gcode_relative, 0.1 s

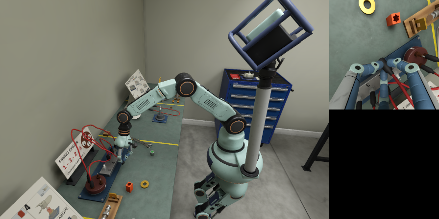R 588 192 108, 7 30 -95, 89 41 20, 13, tips 0 -10 145, 14 7 147, -15 8 147. Base. Camera 310 907 857, 6 -86 -50, -100 -8 2

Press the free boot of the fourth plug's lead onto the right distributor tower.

G91 G1 X8.2 Y5.9 Z3.5 A1.5 B-3.5 C0.9 S0.3
M100 (thumb) 0.0 0.9 -1.0
M100 (index) -1.0 -0.9 -0.9
M100 (middle) 1.0 -1.0 -1.0
